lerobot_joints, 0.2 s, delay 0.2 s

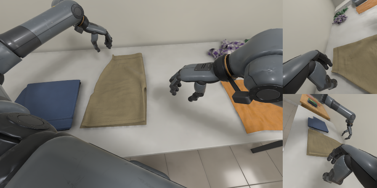R joints 64 71 -50 143 91 -59 9, 394 -14 974, 1 1 -100, 22 98 1, 39, tips 16 19 124, 26 74 125, 6 75 125, -15 75 121. L joints 24 83 -16 96 95 -62 -17, 587 434 922, -1 2 -100, -86 51 2, 42, tips 17 -18 124, 26 -76 125, 6 -76 125, -15 -77 121. Torso joints 566. Base. Head 22 54. Camera 118 27 1311, 54 22 -81, 37 -93 0
{"right_j1.pos": 63.6, "right_j2.pos": 71.0, "right_j3.pos": -49.5, "right_j4.pos": 142.7, "right_j5.pos": 91.4, "right_j6.pos": -59.2, "right_j7.pos": 8.8, "right_grip.pos": 41, "right_thumb_x.pos": 16.5, "right_thumb_y.pos": 18.9, "right_thumb_z.pos": 123.8, "right_index_x.pos": 26.0, "right_index_y.pos": 74.4, "right_index_z.pos": 124.7, "right_middle_x.pos": 5.6, "right_middle_y.pos": 74.7, "right_middle_z.pos": 124.6, "right_ring_x.pos": -15.1, "right_ring_y.pos": 74.8, "right_ring_z.pos": 121.0, "left_j1.pos": 23.8, "left_j2.pos": 82.6, "left_j3.pos": -16.0, "left_j4.pos": 96.4, "left_j5.pos": 94.8, "left_j6.pos": -62.4, "left_j7.pos": -17.2, "left_grip.pos": 44, "left_thumb_x.pos": 16.7, "left_thumb_y.pos": -17.5, "left_thumb_z.pos": 123.6, "left_index_x.pos": 26.2, "left_index_y.pos": -76.2, "left_index_z.pos": 124.6, "left_middle_x.pos": 5.6, "left_middle_y.pos": -75.8, "left_middle_z.pos": 124.5, "left_ring_x.pos": -15.2, "left_ring_y.pos": -76.7, "left_ring_z.pos": 121.1, "t1.pos": 566.4, "forward.pos": 0.0, "left.pos": 0.0, "turn_left.pos": 0.0, "pan.pos": 21.8, "tilt.pos": 54.4}

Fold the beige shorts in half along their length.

{"right_j1.pos": 64.1, "right_j2.pos": 69.9, "right_j3.pos": -49.8, "right_j4.pos": 142.2, "right_j5.pos": 91.6, "right_j6.pos": -59.6, "right_j7.pos": 8.2, "right_grip.pos": 41, "right_thumb_x.pos": 16.6, "right_thumb_y.pos": 19.4, "right_thumb_z.pos": 123.8, "right_index_x.pos": 25.8, "right_index_y.pos": 74.5, "right_index_z.pos": 124.6, "right_middle_x.pos": 5.6, "right_middle_y.pos": 74.7, "right_middle_z.pos": 124.6, "right_ring_x.pos": -15.0, "right_ring_y.pos": 74.9, "right_ring_z.pos": 121.0, "left_j1.pos": 29.5, "left_j2.pos": 78.1, "left_j3.pos": -19.6, "left_j4.pos": 95.6, "left_j5.pos": 91.5, "left_j6.pos": -64.2, "left_j7.pos": -16.8, "left_grip.pos": 43, "left_thumb_x.pos": 16.8, "left_thumb_y.pos": -17.4, "left_thumb_z.pos": 123.6, "left_index_x.pos": 26.1, "left_index_y.pos": -76.3, "left_index_z.pos": 124.6, "left_middle_x.pos": 5.6, "left_middle_y.pos": -76.0, "left_middle_z.pos": 124.5, "left_ring_x.pos": -15.4, "left_ring_y.pos": -76.9, "left_ring_z.pos": 121.0, "t1.pos": 566.4, "forward.pos": 1.9, "left.pos": 0.0, "turn_left.pos": 3.1, "pan.pos": 21.7, "tilt.pos": 54.4}
